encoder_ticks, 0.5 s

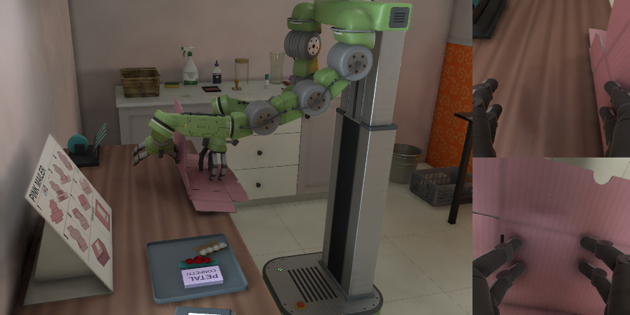R joints -27 -14 63 59 37 -122 -36, 489 -8 818, 18 0 -98, -24 97 -4, 71, tips 19 -43 147, 18 44 147, -18 44 147, -18 -44 147. L joints -1 47 11 38 80 -108 39, 689 9 899, 7 -71 -70, -100 -6 -5, 126, tips 19 73 146, 18 -74 147, -18 -74 146, -18 74 147. Torso joints 668. Base. Camera 782 1514 1475, -23 -90 -36, -97 24 2
1738,1887,2761,2719,2473,662,1638,71,19,-43,147,18,44,147,-18,44,147,-18,-44,147,2038,2578,2178,2476,2960,818,2497,126,19,73,146,18,-74,147,-18,-74,146,-18,74,147,668,0,0,2048

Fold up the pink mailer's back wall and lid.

1769,1989,2751,2574,2575,581,1665,74,19,-43,147,18,46,147,-18,43,147,-18,-44,148,2036,2573,2165,2466,2958,823,2478,126,19,76,145,18,-74,147,-18,-74,147,-18,74,147,667,0,0,2048
